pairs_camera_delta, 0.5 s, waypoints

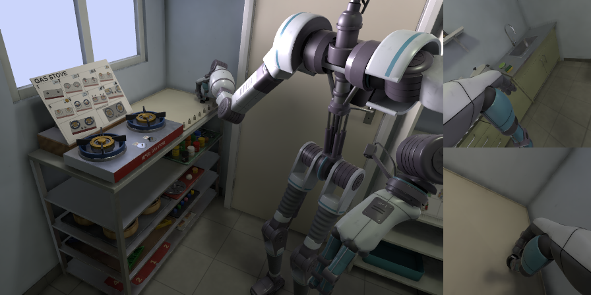R -130 -337 1979, -8 86 50, -71 -40 58, 15, tips 22 40 153, 30 76 155, 5 76 154. L 232 227 568, -7 86 50, 81 -24 53, 119, tips 22 14 152, 30 -130 154, 6 -130 154. Base. Camera 755, 7 -86 -50

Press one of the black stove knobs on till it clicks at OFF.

R: position x=-1 y=+7 z=+4 rotation rx=+0.2 ry=+0.7 rz=+0.7 grip=-15 thumb thumb_x=+1 thumb_y=+12 thumb_z=-3 index index_x=+0 index_y=-11 index_z=-3 middle middle_x=+1 middle_y=-6 middle_z=-1 | L: position x=+0 y=+0 z=+0 | base forward=+0 left=-1 turn_left=+0.0
